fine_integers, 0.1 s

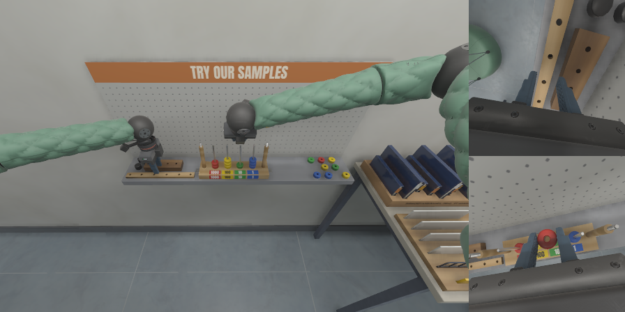R 737 -23 194, 57 -1 -82, -1 -100 0, 31. L 705 328 60, 0 -1 -100, 100 0 0, 34. Base. Head 0 44. Camera 147 2 672, 72 -1 -70, -1 -100 0
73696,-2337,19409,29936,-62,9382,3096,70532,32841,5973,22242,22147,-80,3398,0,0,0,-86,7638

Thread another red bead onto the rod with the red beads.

73670,3281,18753,29961,-24,9425,2409,70517,32825,5945,22251,22154,-54,3398,-6,-2,4,-67,7633
